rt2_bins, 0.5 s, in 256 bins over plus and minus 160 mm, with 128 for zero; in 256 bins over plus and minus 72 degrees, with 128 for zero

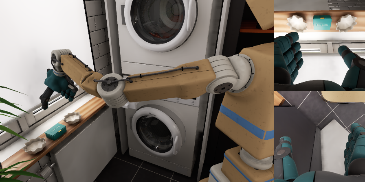R 371 -258 628, 0 0 -100, 0 100 0, 156, tips 0 -96 181, 43 93 184, 14 93 184, -14 93 184, -43 93 184. L 533 825 958, 32 32 -89, -71 71 0, 106, tips 0 68 181, 43 -64 184, 14 -64 184, -14 -64 184, -43 -64 184. Camera -418 663 1424, 85 -25 -46, -31 -95 -5

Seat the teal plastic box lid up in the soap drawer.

0 128 128 92 128 128 128 0 128 128 128 128 128 128 128 128 128 128 128 128 128 128 128 127 128 92 128 128 128 80 128 128 128 128 128 128 128 128 128 128 128 128 128 128 128
